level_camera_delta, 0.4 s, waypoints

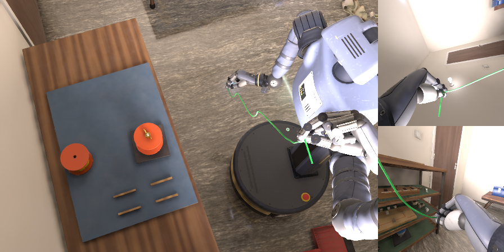R 215 1730 885, -68 70 -21, -66 -46 59, 0, tips 16 44 125, 24 51 126, 8 47 125, -10 43 56, -22 42 51. L 209 639 233, -97 25 5, 5 39 -92, 0, tips 16 -44 125, 24 -51 126, 7 -48 126, -10 -43 56, -22 -42 51. Base. Camera 2355, 1 93 36, 100 -1 0

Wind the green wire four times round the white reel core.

R501527519500502499500t501522491i497489496m497490494r500500500l501499501 L500500500t502475490i496514495m498512493r500500500l501501500 B500500500
